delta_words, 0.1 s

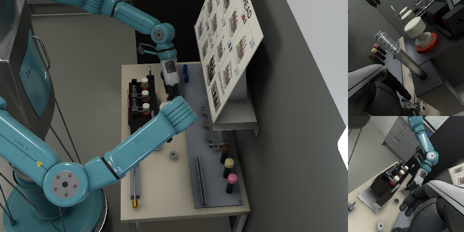R -2 856 654, 0 100 0, -8 0 100, 32, tips 15 23 124, 24 70 125, 7 71 125. L 1 1022 954, 0 100 0, -36 0 93, 10, tips 15 -29 125, 16 -64 126, 6 -44 74. Base. Camera 1075, 1 77 64, 100 -2 0

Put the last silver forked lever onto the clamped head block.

R right 0 open 1t500500500i500500500m500500499 L right 0 close 6t500493500i500506500m500500500 B500500500
